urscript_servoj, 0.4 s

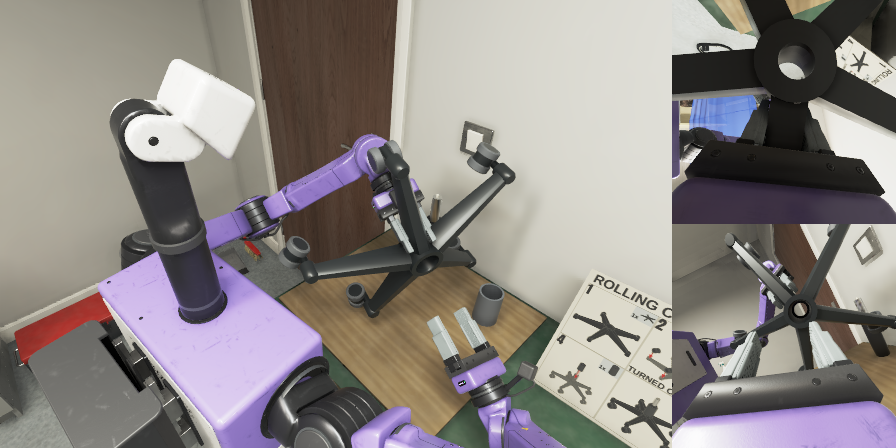R joints 149 69 -14 123 82 -90 63, 405 -224 277, 36 84 40, 92 -25 -31, 68. L joints 71 12 133 88 66 102 92, 473 -102 362, -19 -76 -62, 84 -45 30, 41. Torso joints 746. Base. Camera -94 -414 904, 57 55 -62, 68 -74 -3
servoj([2.5946, 1.2097, -0.2401, 2.1438, 1.4279, -1.5712, 1.1066]) # right
rq_move(70) # right
servoj([1.2397, 0.2107, 2.3225, 1.5357, 1.1548, 1.7750, 1.6094]) # left
rq_move(145) # left
set_torso([0.746])
set_base([0.000, 0.000, 0.0000])

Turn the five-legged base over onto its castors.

servoj([2.1150, 1.0731, 0.3110, 2.1408, 1.5902, -1.4197, 0.8758]) # right
servoj([1.2675, 0.2691, 2.3300, 1.6710, 1.2343, 1.5539, 1.9348]) # left
rq_move(172) # left
set_base([0.000, 0.000, -0.0001])
